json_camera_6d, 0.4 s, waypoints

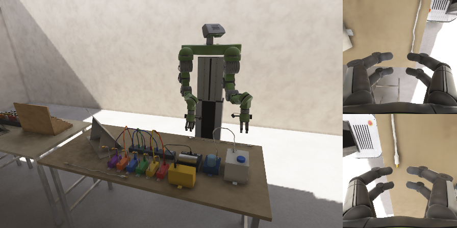R 153 135 1621, -4 93 36, -34 32 -88, 26, tips 18 -21 131, 18 21 131, -18 21 131, -18 -21 131. L 528 129 1425, 8 93 36, 30 -36 88, 26, tips 18 21 131, 18 -21 131, -18 -21 131, -18 21 131. Base. Camera 827, -3 -93 -38
{"right": {"position": [0.153, 0.135, 1.621], "rotation": [0.940, 0.157, -0.301, -0.337, 0.324, -0.884], "gripper": 0.026, "thumb": [0.018, -0.021, 0.131], "index": [0.018, 0.021, 0.131], "middle": [-0.018, 0.021, 0.131], "ring": [-0.018, -0.021, 0.131]}, "left": {"position": [0.528, 0.129, 1.425], "rotation": [-0.949, -0.037, 0.313, 0.305, -0.364, 0.880], "gripper": 0.026, "thumb": [0.018, 0.021, 0.131], "index": [0.018, -0.021, 0.131], "middle": [-0.018, -0.021, 0.131], "ring": [-0.018, 0.021, 0.131]}, "base": [0.000, 0.000, 0.000]}

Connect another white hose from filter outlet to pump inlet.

{"right": {"position": [0.161, 0.136, 1.625], "rotation": [0.949, 0.154, -0.274, -0.312, 0.364, -0.878], "gripper": 0.026, "thumb": [0.018, -0.021, 0.131], "index": [0.018, 0.021, 0.130], "middle": [-0.018, 0.021, 0.131], "ring": [-0.018, -0.021, 0.131]}, "left": {"position": [0.604, 0.178, 1.485], "rotation": [-0.949, -0.032, 0.315, 0.304, -0.366, 0.880], "gripper": 0.026, "thumb": [0.018, 0.021, 0.131], "index": [0.018, -0.021, 0.131], "middle": [-0.018, -0.021, 0.131], "ring": [-0.018, 0.021, 0.131]}, "base": [0.000, 0.000, 0.000]}
